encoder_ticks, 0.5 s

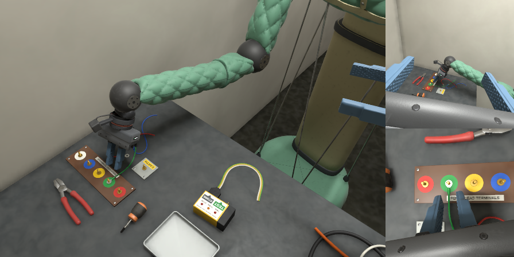R joints 22 -6 1 81 5 -76 159, 902 -149 840, 45 18 -87, 36 -93 -1, 22. L joints 3 39 9 127 106 -58 130, 626 285 1271, 41 -91 -7, -91 -40 -11, 110. Torso joints 883. Camera 1057 433 1585, -42 -54 -73, -79 61 0
2299,1981,2064,2974,2104,1184,3852,22,2081,2494,2150,3490,3257,1387,3530,110,883

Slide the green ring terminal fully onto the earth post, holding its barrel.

2295,1989,2069,2929,2160,1271,3784,22,2081,2494,2150,3490,3257,1387,3529,110,883
